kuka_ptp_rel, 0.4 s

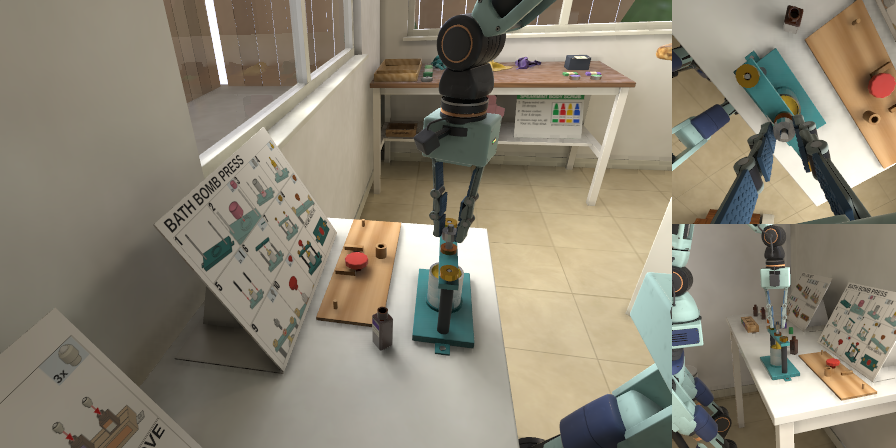R joints 11 10 -20 124 4 47 -103, 355 -182 176, 1 0 -100, 94 -35 1, 25. Torso joints 362. Base. Camera 387 431 533, 22 -83 -50, -97 -23 -5

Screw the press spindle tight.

PTP_REL {A1 -4.68, A2 0.87, A3 -5.09, A4 -0.50, A5 1.46, A6 0.54, A7 44.42}
GRIP(0.0)
